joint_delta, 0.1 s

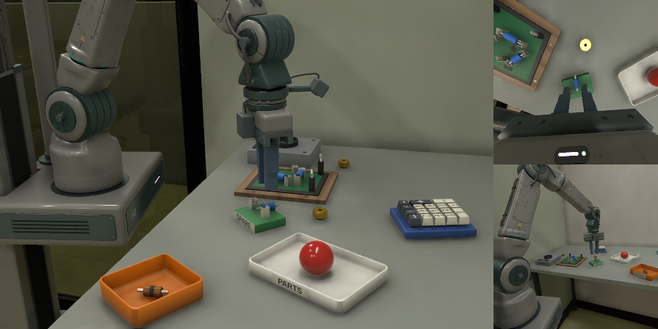R joints 18 21 -18 106 8 54 -62, 461 -249 72, 1 0 -100, 39 -92 0, 22. Torso joints 335. Camera 512 -1092 396, -9 94 -33, 100 9 -3

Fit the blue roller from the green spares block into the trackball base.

R512516513511503472457500
